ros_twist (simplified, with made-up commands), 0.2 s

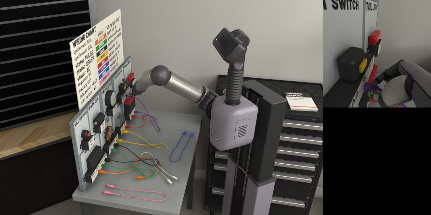R 319 -608 236, 46 -48 -75, -72 -69 0, 0, tips 9 32 103, 13 50 105, 6 38 53, -8 36 47. Base. Camera 836 1043 1122, -35 -80 -49, -91 40 -1

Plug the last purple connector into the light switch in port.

twist: {linear: {x: 0.000, y: -0.003, z: 0.000}, angular: {x: 0.01, y: 0.00, z: -0.05}}
gripper: {position: 0.000}
thumb: {thumb_x: 0.000, thumb_y: 0.000, thumb_z: 0.000}
index: {index_x: 0.000, index_y: 0.000, index_z: 0.000}
middle: {middle_x: 0.000, middle_y: 0.000, middle_z: 0.000}
ring: {ring_x: 0.000, ring_y: 0.000, ring_z: 0.000}
cmd_vel: {linear: {x: 0.000, y: 0.000}, angular: {z: 0.00}}
